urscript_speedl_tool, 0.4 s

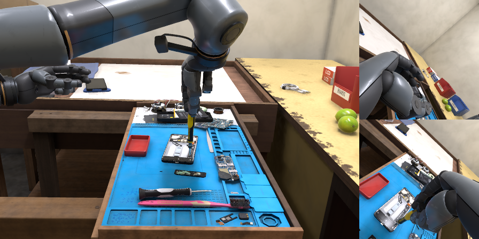R 31 222 654, -1 100 8, -11 -8 99, 4, tips 17 35 123, 24 56 125, 6 54 124, -14 43 56. L -222 193 744, 100 2 -5, -5 5 -100, 43, tips 17 -17 124, 26 -76 125, 6 -76 125, -13 -40 67. Camera 353, 1 36 93, 100 -3 0

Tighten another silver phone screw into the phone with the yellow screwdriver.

speedl(in_tool([-0.002, -0.004, 0.003, 0.00, 0.00, 0.00]), a=5) # right
rq_move(255) # right
set_thumb([0.000, 0.000, 0.000]) # right
set_index([0.000, 0.000, 0.000]) # right
set_middle([0.000, 0.000, 0.000]) # right
set_ring([0.000, 0.000, 0.000]) # right
speedl(in_tool([0.000, 0.000, 0.000, 0.00, 0.00, 0.00]), a=5) # left
rq_move(141) # left
set_thumb([0.000, 0.000, 0.000]) # left
set_index([0.000, 0.000, 0.000]) # left
set_middle([0.000, 0.000, 0.000]) # left
set_ring([0.000, 0.000, 0.000]) # left
